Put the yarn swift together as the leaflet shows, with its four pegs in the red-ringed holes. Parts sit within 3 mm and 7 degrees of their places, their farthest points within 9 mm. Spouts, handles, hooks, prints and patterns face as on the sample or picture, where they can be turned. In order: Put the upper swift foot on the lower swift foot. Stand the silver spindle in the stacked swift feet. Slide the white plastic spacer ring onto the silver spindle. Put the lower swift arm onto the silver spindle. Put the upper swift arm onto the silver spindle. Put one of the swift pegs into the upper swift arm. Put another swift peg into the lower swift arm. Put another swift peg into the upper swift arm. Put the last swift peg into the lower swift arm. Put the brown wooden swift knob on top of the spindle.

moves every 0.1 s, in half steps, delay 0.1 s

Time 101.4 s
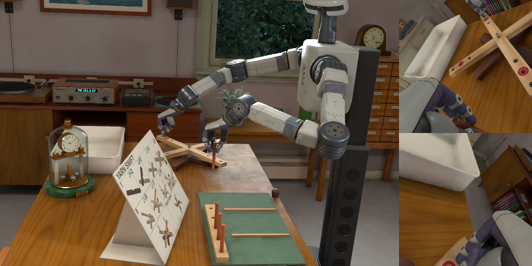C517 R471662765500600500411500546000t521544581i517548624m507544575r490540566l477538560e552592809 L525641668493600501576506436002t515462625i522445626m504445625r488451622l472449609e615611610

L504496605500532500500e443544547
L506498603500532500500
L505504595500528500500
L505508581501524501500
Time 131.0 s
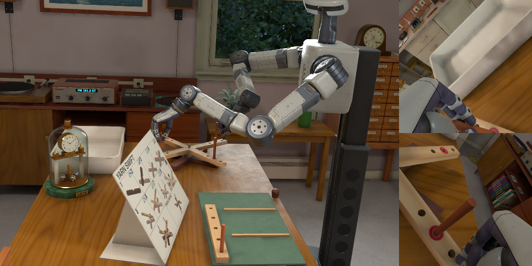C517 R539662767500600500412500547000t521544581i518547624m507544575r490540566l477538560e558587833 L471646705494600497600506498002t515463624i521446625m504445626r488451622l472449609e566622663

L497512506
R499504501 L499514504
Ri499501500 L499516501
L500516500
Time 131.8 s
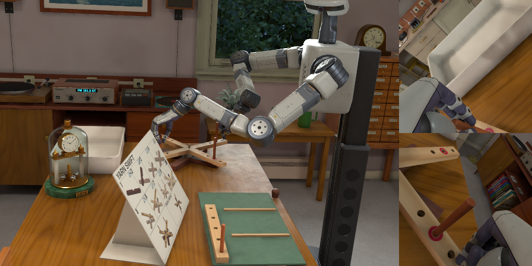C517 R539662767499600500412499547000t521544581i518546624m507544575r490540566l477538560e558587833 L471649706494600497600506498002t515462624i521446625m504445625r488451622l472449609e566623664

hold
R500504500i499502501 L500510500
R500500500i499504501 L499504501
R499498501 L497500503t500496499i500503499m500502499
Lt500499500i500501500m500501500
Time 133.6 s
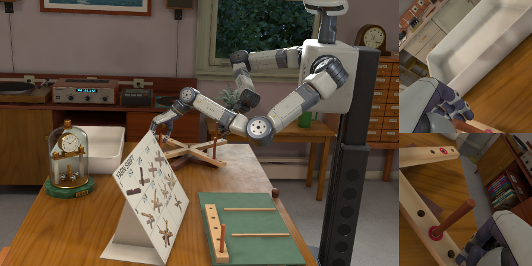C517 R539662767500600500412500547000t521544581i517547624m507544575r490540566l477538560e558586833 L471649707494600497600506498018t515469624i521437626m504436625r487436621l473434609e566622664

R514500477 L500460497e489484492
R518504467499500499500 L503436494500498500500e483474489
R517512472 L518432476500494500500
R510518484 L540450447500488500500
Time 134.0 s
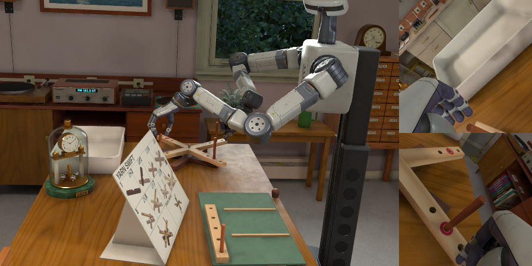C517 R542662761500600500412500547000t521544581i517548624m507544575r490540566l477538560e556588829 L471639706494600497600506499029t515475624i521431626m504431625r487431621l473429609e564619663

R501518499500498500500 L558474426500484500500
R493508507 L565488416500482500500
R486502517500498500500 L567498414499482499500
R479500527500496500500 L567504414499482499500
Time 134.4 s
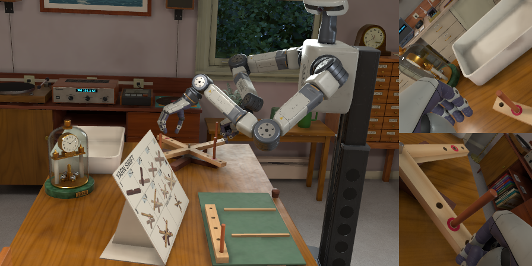C517 R542665761500600500411500546000t521544581i517547624m507544575r490540566l477538560e556590827 L483633690494600496599506511029t515475624i521431626m504431625r487431621l473429609e570621651

R468500536500494500500 L565506416501482499500
R458500546500494500500 L565506416501482499500
R443500553500492500500 L564506414499484499500
R427500557500490500500 L565506413499484499500
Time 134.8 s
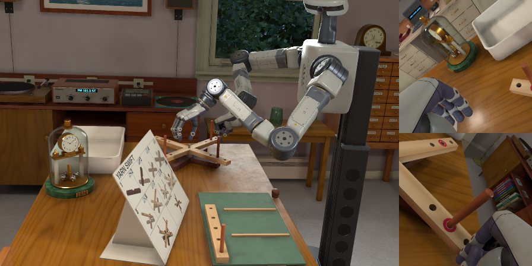C517 R535665770500600500409501542000t521544581i517547624m507544575r490540566l477538560e559586835 L498634672495600496597506523029t515475624i521431626m504431625r487431621l473429609e583625638

R416500552500490500500 L561504414499482499500
R407498546500490500500 L557506410500482500500e571484441
R400498537500490500500 L553506406501482499500e574478441
R398500524499490501500 L551506405500482497500
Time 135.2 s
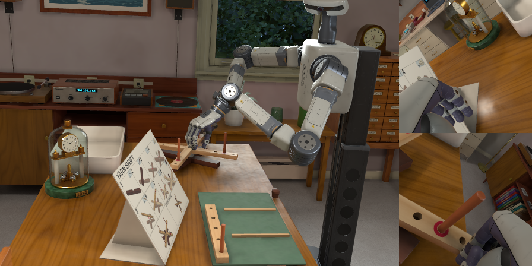C517 R516665781501600500406501535000t521544581i517547624m507544575r490540566l477538560e563581843 L511635653495600495593506536029t515475624i521431626m504431625r487431621l473429609e599623625

R397500511500488503500 L545506405499484499500
R395500501501488501500 L541506403500484500500
R395498490500490500500 L537504399500482500500
R401498479499490501500 L533504398500482500500
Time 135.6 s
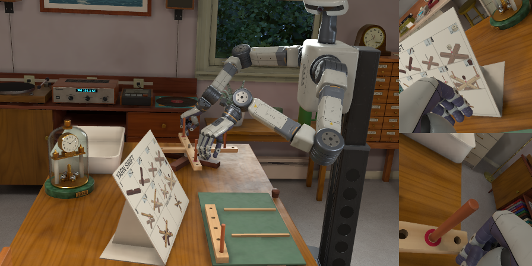C517 R494665783501600500404501527000t521544581i517547624m507544575r490540566l477538560e560579839 L520636632496600495588506547029t515475624i521431626m504431625r487431621l473429609e614618615

R412500470499490501500 L528506396500482500500
R427500468501492501500 L524506395499482499500
R444500471501494501500 L520506397499484499500
R460502475499496501500 L514504394499484501500
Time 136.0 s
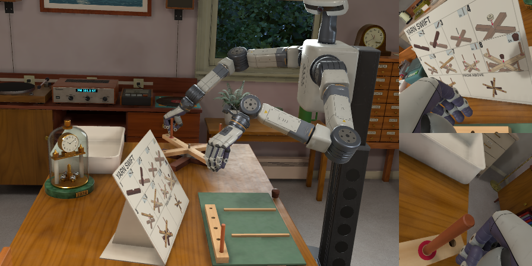C517 R476665777501600500402501521000t521544581i517547624m507544575r490540566l477538560e554581827 L526637610497600494581505558029t515475624i521431626m504431625r487431621l473429609e625613611

R473502482499498501500 L511504394499482501500
R483500489500498500500 L507504395499482499500
R491500494 L503504394499482499500e494482489
R497500497 L502504395499482501500e489480489
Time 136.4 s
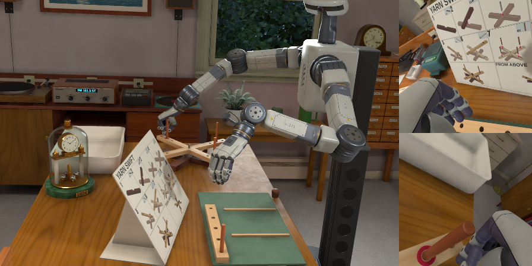C517 R470665774501600500402501519000t521544581i517547624m507544575r490540566l477538560e552583820 L528638587498600494573505568029t515475624i521431626m504431625r487431621l473429609e628612610

L502506395499482501500
L501504392500482500500
L500506394499484499500
L499506393497484500500
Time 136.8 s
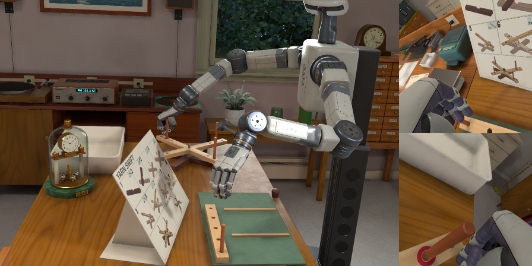C517 R470665773501600500402501519000t521544581i517547624m507544575r490540566l477538560e552583819 L529639564499600494563505577029t515475624i521431626m504431625r487431621l473429609e625608608

L500512400499484501500
L500516408499484501500
L499518429497488500500
L498520462497492500500
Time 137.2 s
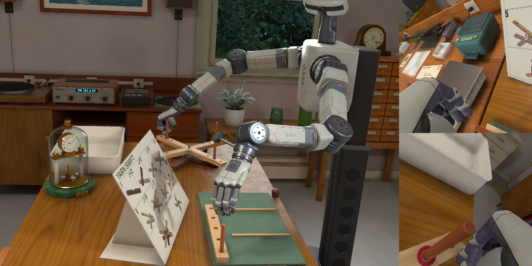C517 R470665773501600500402501519000t521544581i517547624m507544575r490540566l477538560e552583819 L529642543500600494554505584029t515475624i521431626m504431625r487430621l473429609e616604607

L498518484
R500500500
hold
hold
L499514501t500497500i500502500m500501500r500505500l500505500
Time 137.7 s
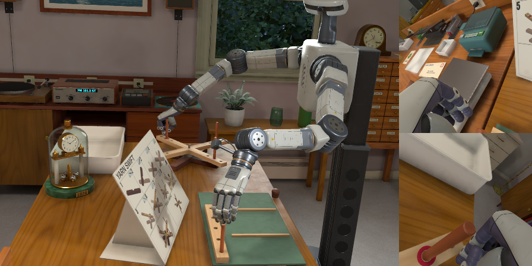C517 R470665773501600500402501519000t521544581i517547624m507544575r490540566l477538560e552583819 L529645539500600493552506585029t515475624i521431626m504431625r487431621l473429609e612604608

L497528503t500493498i500504499m500502499
L497546503t500498500i500502500m500501500
L499554501t500495499i500503499m500502499
L500546500t500502500i501500500m500499500
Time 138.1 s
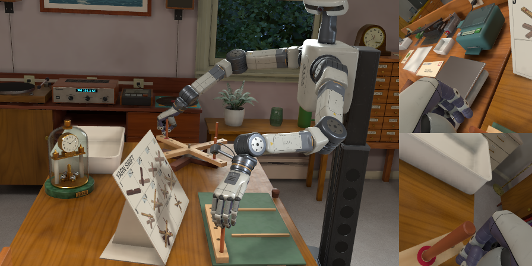C517 R470665773501600500402501519000t521544581i517547624m507544575r490540566l477538560e552583819 L528650540500600493552506585022t515471624i521434625m504432625r487435621l473433609e611606609

L500530500t500496500i500503500m500501500r500503500l500503500
L500516500t500498501i500503501m500504501r500505500l500505500
L500508500t500498501i500504501
Lt500497500i500505500m500505500r500505500l500505500
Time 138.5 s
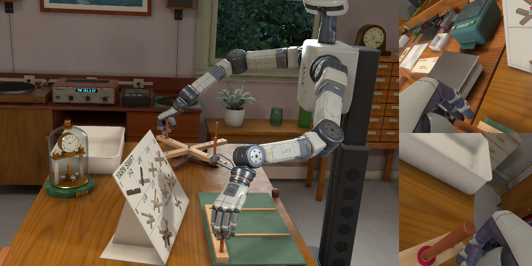C517 R470665773501600500402501519000t521544581i517547624m507544575r490540566l477538560e552583819 L528658540500600493552506585019t515469624i521436625m504433625r487438621l473436609e610609610

L500502500t500496500i500507500m500506500r500505500l500505500
Lt500495500i500507500m500506500r500505500l500505500
Li500507500m500505500r500505500l500505500
Lt500496500i500507499m500506500r500505500l500505500
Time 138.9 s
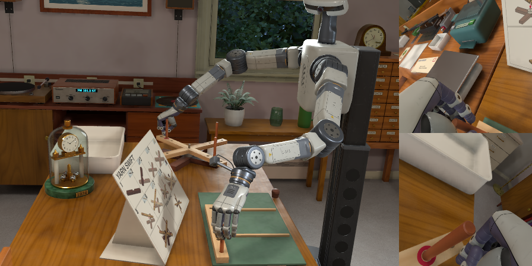C517 R470665773501600500402501519000t521544581i517547624m507544575r490540566l477538560e552583819 L528658540500600493552506585008t515465624i521443626m504440626r487444622l472442609e610609611

Lt500499500i500504499m500506500
Li500502499m500506500
Lt500494498i499503499m500501499r500504500l500504500
Lt501489496i499505498
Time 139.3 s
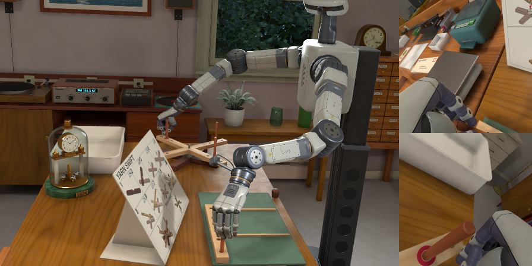C517 R470665773501600500402501519000t521544581i517547624m507544575r490540566l477538560e552583819 L528658540500600493552506585004t515465625i521447626m504446626r487449622l472447609e610609611

Lt500489496
Lt500490497i500506498m501503498
Lt500492498
Lm501505498
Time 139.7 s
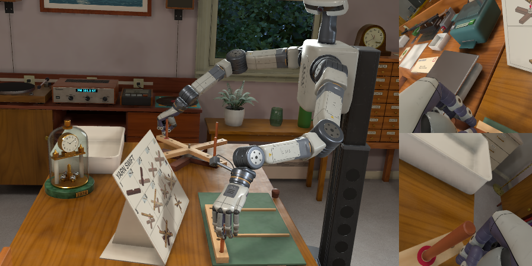C517 R470665773501600500402501519000t521544581i517547624m507544575r490540566l477538560e552583819 L528658540500600493552506585001t515462624i521448626m504444626r487452622l472450609e610609611

hold
hold
R507494507 L500488500
R520488514500502500500 L500474500
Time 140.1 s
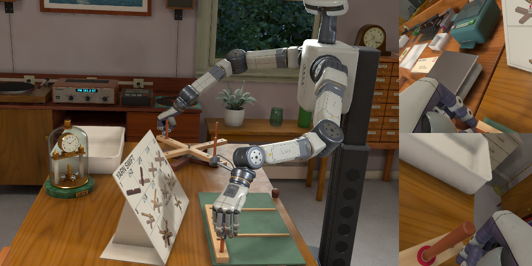C517 R470665773501600500402501519000t521544581i517547624m507544575r490540566l477538560e552583819 L528658540500600493552506585001t515462624i522449625m504444626r487452622l472450609e610609611

R539478526500506500500 L501460501
R560472536500508500500e519466563 L502454507500502500500
R581478540500510500500e526466570 L500452534500508500500e531484485
R595490534500512500500 L501458565501512499500
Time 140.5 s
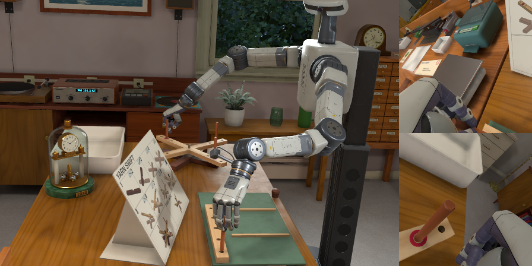C517 R478661778500600500403500522000t521544581i517547624m507544575r490540566l477538560e555578829 L528651540500600493553507585001t515462624i522449625m504444626r487452622l472450609e612607609

R602498524500512500500 L500470589501516499500
R605502513500510500500 L498486602500516500500t501490497m500505497
R603502500501510499500 L499492608501518501500t502489496i499506498m500506497
R603502489500512497500 L499496610503518500500
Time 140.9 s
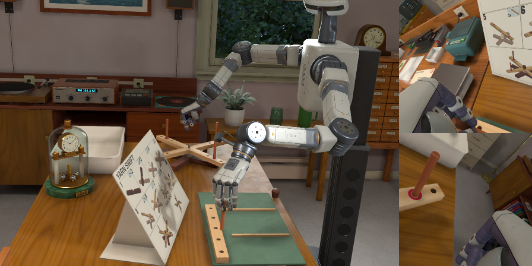C517 R499659784499600500405499530000t521544581i517547624m507544575r490540566l477538560e561575842 L528644557499600492561507579001t515462624i522449625m504444626r487452622l472450609e622607607

R602502476500512497500 L500498609501518499500
R603502466501512499500 L500498609501518499500t500489497
R597502455501512499500 L497498609501518499500
R590502445501510499500 L494498609503518500500e509510506
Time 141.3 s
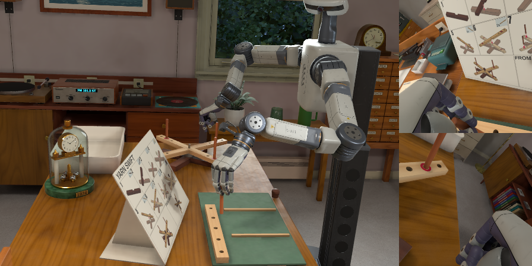C517 R521659780500600500408500539000t521544581i517547624m507544575r490540566l477538560e563577844 L528643581498600493571506570000t516462624i521449626m504444625r487452622l472450609e628611609

R573502445500510500500 L491500606503518500500e501508504
R556504451499508499500 L489500606500518500500e490508504
R535512467500506497500e483516463 L484498608500518500500
R515516484 L480496606501518499500
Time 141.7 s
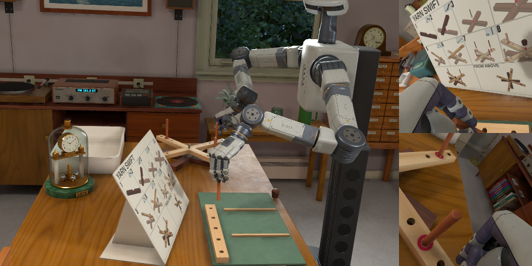C517 R537660769499600500411500545000t521544581i517547624m507544575r490540566l477538560e558583835 L527643604497600493580506560000t516462624i521449626m504444626r487452622l472450609e629613610

R504512496 L474496606501518499500
R501504499500500500500 L470496605501518501500
L466498604501518501500
L462496602500518500500
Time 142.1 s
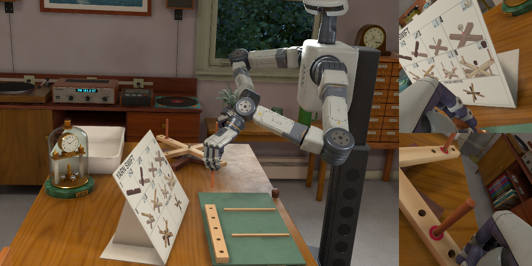C517 R539662767500600500411500546000t521544581i517547624m507544575r490540566l477538560e557584832 L521642627497600494587506549000t516462624i521449626m504444626r487452622l472450609e620616613

L456496597501516499500
L452498598503518500500
L447498594501518501500
L445496594500518500500
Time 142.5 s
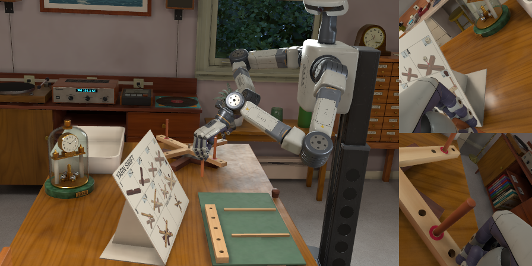C517 R539662766500600500411500546000t521544581i517547624m507544575r490540566l477538560e557584832 L511641651496600495593506536000t516462624i521449626m504444626r487452622l472450609e602624624

L440496590500518500500
L437498590500518500500
L436498586501518501500
L435498584501518501500
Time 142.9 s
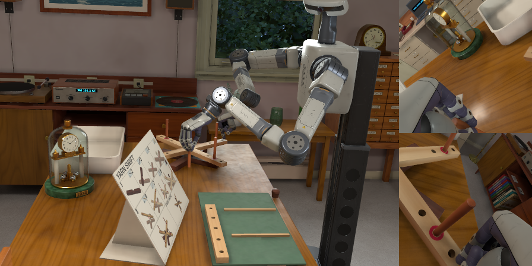C517 R539662766500600500411500546000t521544581i517547624m507544575r490540566l477538560e557584832 L500641668496600495597506525000t516462624i521449626m504444626r487452622l472450609e590626634

L435498581500516500500
L433496586500516500500
L433498586501518501500
L433502586501518501500
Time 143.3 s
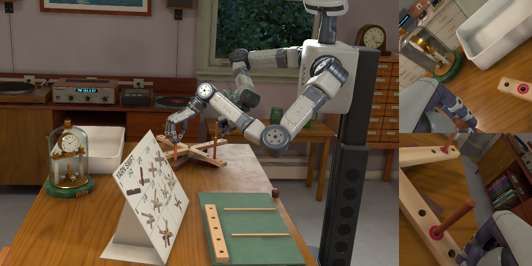C517 R539662766500600500411500546000t521544581i517547624m507544575r490540566l477538560e557584832 L485640686495600496599505512000t516462624i521448626m504444626r487452622l472450609e576625648

L439506577501516501500
L449510567501514501500
L467516546500510503500
L483520523499506501500
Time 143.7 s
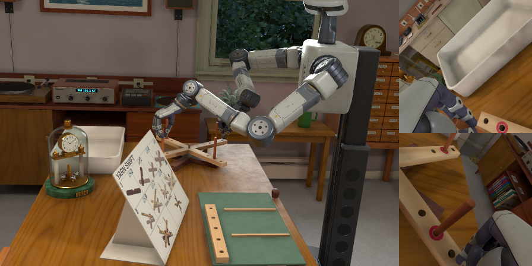C517 R539662767500600500411500546000t521544581i517547624m507544575r490540566l477538560e557584832 L472641703495600497600505500000t516462624i521448626m504444626r487452622l472450609e565621661

L496514507500502500500
hold
hold
Lt499490496m501506497
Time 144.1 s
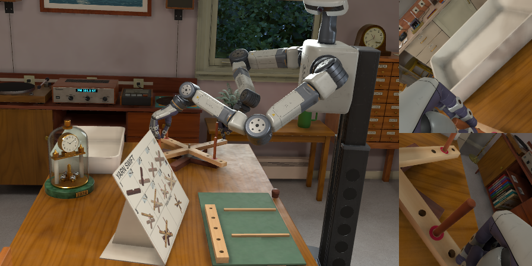C517 R539662766500600500411500546000t521544581i517547624m507544575r490540566l477538560e557584832 L470644706494600497600505497000t516462624i521448626m504444626r487452622l472450609e564621664

L500502500
L500504503
L500506506
R500502500 L500506506
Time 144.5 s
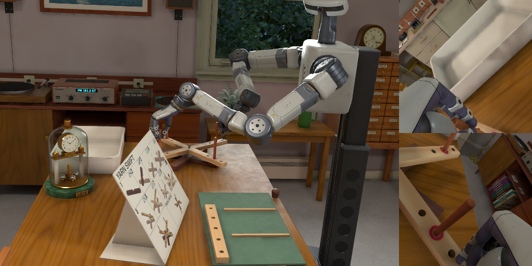C517 R539662767500600500411500546000t521544581i517547624m507544575r490540566l477538560e557584832 L470644706494600497600506497000t515462624i521449626m504444625r487452622l472450609e564621664

R500504500 L500508503
L500510500
L500510500
Ri500501500
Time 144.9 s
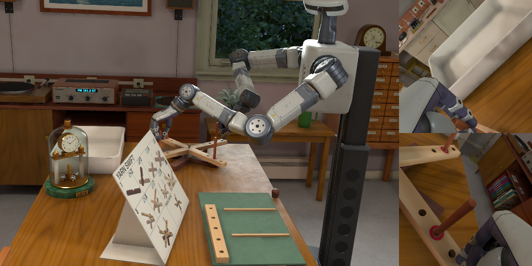C517 R539662767500600500411500546000t521544581i517547624m507544575r490540566l477538560e557585832 L470646707494600497600506497000t515462624i521449626m504444625r487452622l472450609e565621664

hold
hold
L499504499
R500502500 L500508497
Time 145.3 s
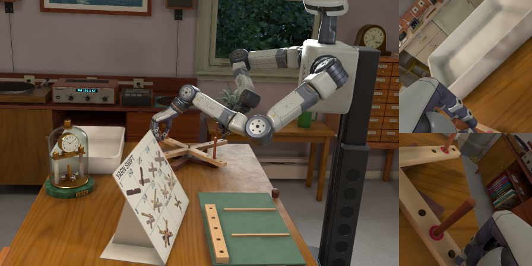C517 R539662766500600500411500546000t521544580i518546624m507544575r490540566l477538560e557585832 L470646707494600497600506497000t515462624i521449626m504444625r487452622l472450609e565622665

L503512497
R499504501i499503501 L503512497
L500514497
Ri499504501 L499516499e501498496
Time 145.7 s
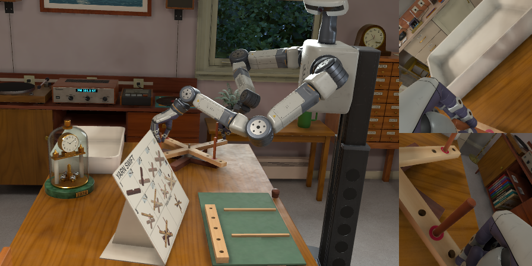C517 R539662767500600500411500546000t521544581i518546624m507544575r490540566l477538560e557585832 L471648707494600497600506497000t515462624i521449626m504444625r487452622l472450609e566622664

R500504500i499504501 L500516500
L500516497
hold
Ri499505502 L499514499
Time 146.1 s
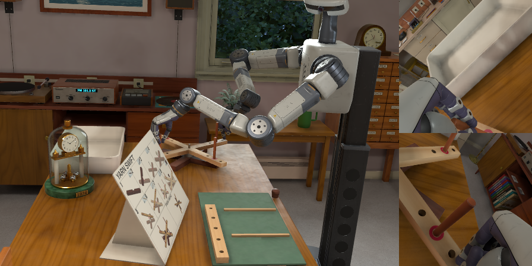C517 R539662767500600500411500546000t521544581i517546624m507544575r490540566l477538560e557584832 L470649707494600497600506497000t515462624i521449625m504444625r487452622l472450609e566622664

hold
Ri499506502
hold
R499504501i499504501 L501508499
R497500500 L501502499t500491497i499504499m500505498
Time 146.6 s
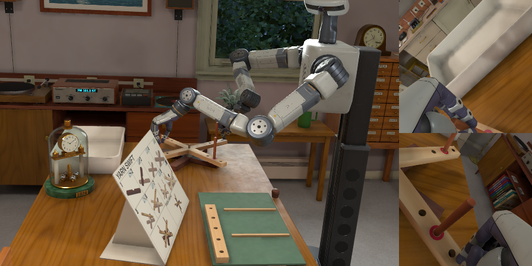C517 R540662766500600500411500546000t521544581i517548625m507544575r490540566l477538560e557584832 L470649706493600497600506498000t515462624i521449625m504444625r487452622l472450609e566622664

L500502500t500496499i500502499m500502499
Ri500501500 Lt500501500i500499500m500499500r500499500l500499500
L500502500t500503500i500497500m500497500r500497500l500497500
Lt500505500i500495500m500495500r500495500l499495500
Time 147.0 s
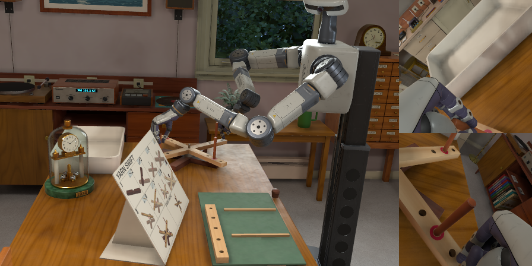C517 R539662767500600500411500546000t521544581i517550625m507544575r490540566l477538560e557584832 L471649706494600497600506498001t515463624i521449626m504443625r487452622l472450609e566622663

Lt500508500i500486501m500492500r500487500l499486501
R500500500 L500500500t500505500i500487499r500488500l500488500
Ri500497500 Li500493499m500498500
Lr500495500l501496499
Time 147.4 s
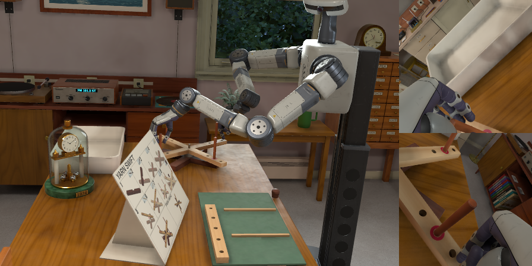C517 R539662766500600500411500546000t521544581i517550625m507544575r490540566l477538560e557584832 L471649706494600497600505497018t515469624i521437626m504436625r487441621l471438610e566622663

Ri501496499 Li500501500r500498500
Ri500499500
hold
hold
L500488500t500510500i500490500m500490500r500489500l500489500
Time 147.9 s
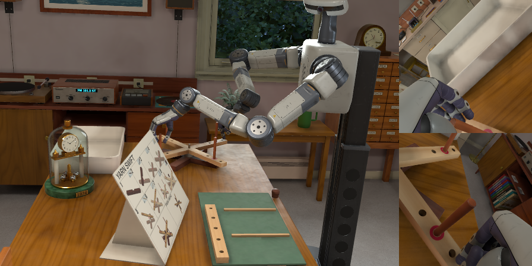C517 R539662766500600500411500546000t521544581i517547624m507544575r490540566l477538560e557584832 L471649706494600497600506497018t515470624i521436625m504437625r487437621l472435609e566622663

R499500501 L500470500t500517500i500483500m500484500r500482500l499483501
R492500506 L503444497500504500500m500485500l500484500
R485498510 L513430493500508500500l501492500
R476502519 L545446477500518500500
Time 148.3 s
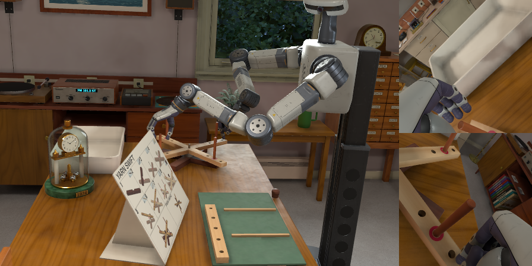C517 R539662767500600500411500546000t521544581i517548624m507544575r490540566l477538560e557584832 L471643706494600497600506496046t515483624i521422625m504423625r487421622l472419610e565620663

R471508522 L579478459500530497500
R480516514 L597504449500536497500
R496518501 L598514448501536499500
R501512499 L598522448501536496500
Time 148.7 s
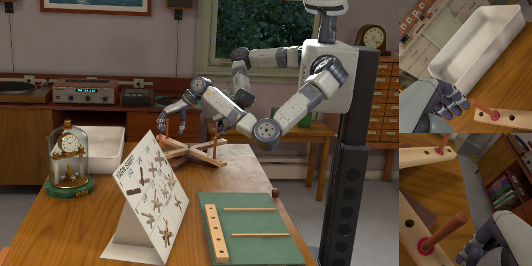C517 R534663771500600500411500546000t521544581i517548624m507544575r490540566l477538560e558583835 L485636699494600498597505478052t515487624i521419625m504420625r487419621l473417609e572622649

R503504497 L596526451501536496500
R504500496 L596526454500538497500
R504498496 L598526451500538497500
R501482499 L597526449501536496500
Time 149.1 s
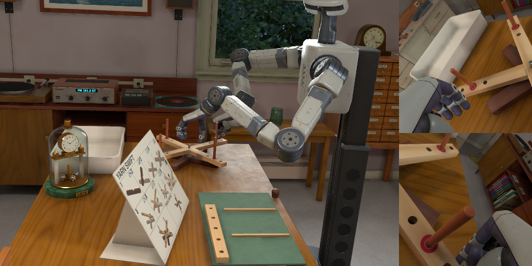C517 R534665770500600500411500546000t521544581i517548624m507544575r490540566l477538560e558584835 L505641689495600499588504453052t515487624i521419625m504420625r487419621l473417609e590624631

R500466500 L597526449501536496500
R514472483 L596526451500536497500
R535486461 L597526449500536497500
R542498451 L596526451500536497500
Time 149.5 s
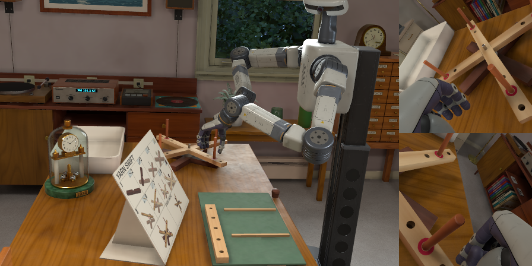C517 R536660769500600500411500546000t521544581i517548624m507544575r490540566l477538560e558582834 L526646678496600500572503431052t515487624i521419625m504420625r487419621l473417609e610616615

R538506456 L593526451500536497500
R524518476 L580522458500530497500e557404455
R507524493 L567516465500526497500e538400464
R499528501 L563516470500524497500e541438481
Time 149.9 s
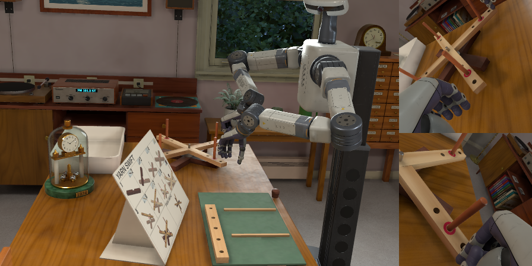C517 R543662760500600500411500546000t521544581i517548624m507544575r490540566l477538560e555587825 L548652667498600501551502414052t515487624i521419625m504420625r487419621l473417609e628592601

R496518504 L572520467500528497500e569514506
R494508509 L589526455500534497500e595554523
R494500509 L597526446499536499500e599544527
R494498509 L597528449499536499500e587524526
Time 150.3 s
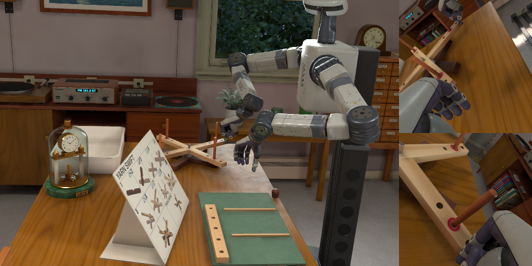C517 R542665761500600500411500546000t521544581i517548624m507544575r490540566l477538560e555588826 L561655660499600501534502406052t515487624i521419625m504420625r487419621l473417609e640595603

L589532455497534497500e572512523
L577536461497530497500e558518526
R501500496 L552534472497522497500e537524522
R507498493 L528528486500512497500e516522515
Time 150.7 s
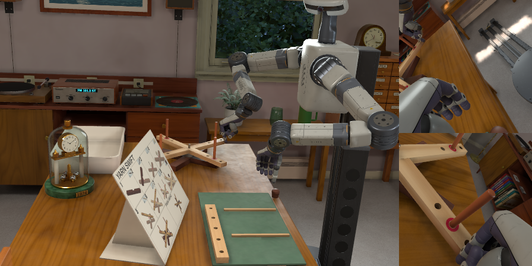C517 R542665762500600500411500546000t521544581i517548624m507544575r490540566l477538560e556587827 L580661651499600500510500400052t515487624i521419625m504420625r487419621l473417609e657600609

R506496494 L511516494e504512507
L501508499499502499500e500506503
L500502500e499502501
hold
